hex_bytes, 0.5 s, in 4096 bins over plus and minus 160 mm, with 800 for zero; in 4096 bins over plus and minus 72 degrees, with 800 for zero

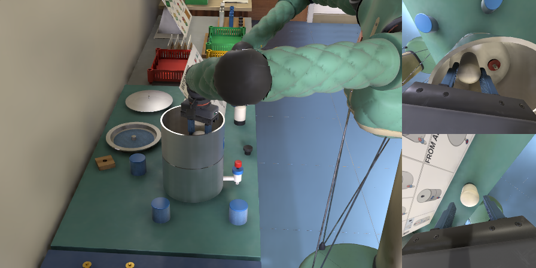R 163 953 1839, 0 100 0, 77 0 64, 64. L -2 844 1373, 0 100 1, -86 0 51, 46. Base. Camera 1058, 0 52 86, 100 0 0

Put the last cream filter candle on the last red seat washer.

8008008008008008006A37FD7F582980D7F2E4CAB0800800800
